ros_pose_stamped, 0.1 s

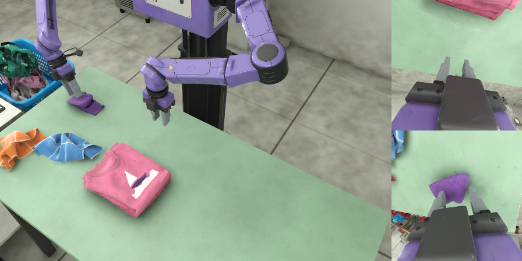R 414 -271 845, 7 40 -91, -17 -90 -41, 58. L 391 145 922, 0 0 -100, 0 -100 0, 32. Base. Camera 1020 705 1835, -54 -36 -76, -55 84 0
right_pose: {position: {x: 0.4139, y: -0.2710, z: 0.8446}, orientation: {x: -0.974, y: 0.089, z: -0.017, w: 0.207}}
right_gripper: {position: 0.0576}
left_pose: {position: {x: 0.3910, y: 0.1448, z: 0.9221}, orientation: {x: 1.000, y: 0.002, z: -0.002, w: 0.000}}
left_gripper: {position: 0.0324}
base: {forward: 0.0000, left: 0.0000, turn_left: 0.000}

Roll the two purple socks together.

right_pose: {position: {x: 0.4142, y: -0.2713, z: 0.8361}, orientation: {x: -0.972, y: 0.089, z: -0.020, w: 0.216}}
left_pose: {position: {x: 0.3911, y: 0.1450, z: 0.9221}, orientation: {x: 1.000, y: 0.002, z: -0.002, w: 0.000}}
